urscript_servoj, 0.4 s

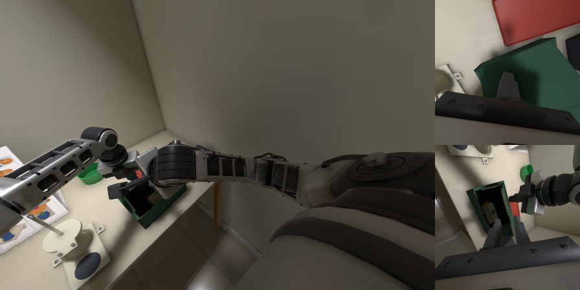R joints 39 27 -53 133 18 -97 -38, 427 -60 242, 68 20 -71, 69 17 71, 26. L joints 74 0 -82 50 72 -79 30, 558 -17 134, 8 -9 -99, -32 -94 6, 0. Torso joints 475. Base. Head -38 40. Camera 107 -52 578, 60 -47 -64, -61 -79 0
servoj([0.6722, 0.4744, -0.9231, 2.3144, 0.3137, -1.6909, -0.6653]) # right
rq_move(195) # right
servoj([1.2872, 0.0085, -1.4241, 0.8671, 1.2588, -1.3707, 0.5242]) # left
rq_move(255) # left
set_torso([0.475])
set_base([0.000, 0.000, 0.0000])
set_head([-0.6620, 0.6980])

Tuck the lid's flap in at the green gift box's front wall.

servoj([0.6848, 0.4690, -0.9392, 2.2976, 0.3056, -1.6853, -0.6845]) # right
servoj([1.2854, 0.0075, -1.4268, 0.8656, 1.2570, -1.3703, 0.5254]) # left
rq_move(246) # left
set_base([0.000, 0.000, -0.0004])
